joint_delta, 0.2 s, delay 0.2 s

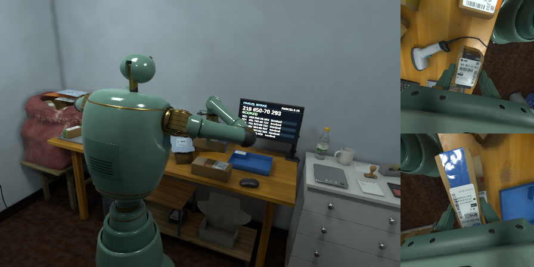R joints 70 61 -52 128 138 -137 23, 392 -273 228, 0 1 -100, 100 1 0, 52. L joints 69 60 -54 129 133 -136 25, 392 268 210, 1 2 -100, -100 -2 -1, 52. Torso joints 289. Base. Camera -853 -717 786, 86 35 -37, 40 -92 6

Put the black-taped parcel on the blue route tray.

R500501501501501500500485 L501500499502501500502484 B530390477
